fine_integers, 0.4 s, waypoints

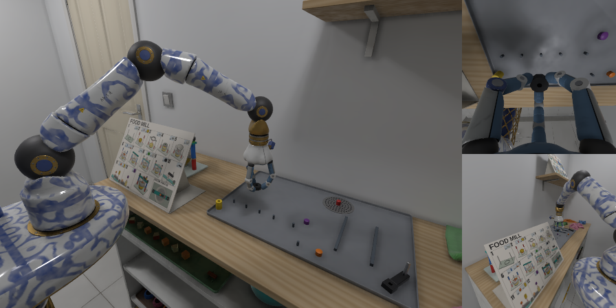R 489 -346 125, 0 -1 -100, -53 -85 0, 25, tips 0 -20 146, 18 10 146, -19 11 146. Base. Camera -93 -647 504, 76 53 -38, 57 -82 0
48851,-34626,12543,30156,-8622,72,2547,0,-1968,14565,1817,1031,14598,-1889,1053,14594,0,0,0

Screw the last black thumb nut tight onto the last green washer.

52287,-26885,14262,31348,1786,50,1084,0,-886,14089,275,233,13808,-344,274,13808,-1,-15,1
